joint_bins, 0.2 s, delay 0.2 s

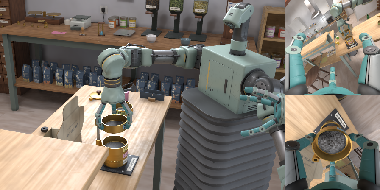R joints 95 6 -78 63 -135 130 122, 569 -2 182, -4 3 -100, 36 93 2, 93, tips 0 -56 147, 47 27 147, -46 27 147. L joints 19 44 77 144 -101 120 -120, 269 339 344, 80 -60 -7, -60 -80 -4, 142, tips 0 82 147, 71 -41 147, -71 -41 147. Torso joints 350. Base. Camera 1004 1058 801, -42 -81 -40, -90 44 4

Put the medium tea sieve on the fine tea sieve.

126 129 128 132 126 126 132 141 128 128 128 128 128 128 128 128 128 128 128 128 128 128 128 128 255 128 128 128 128 128 128 128 128 128 128 128 128 128
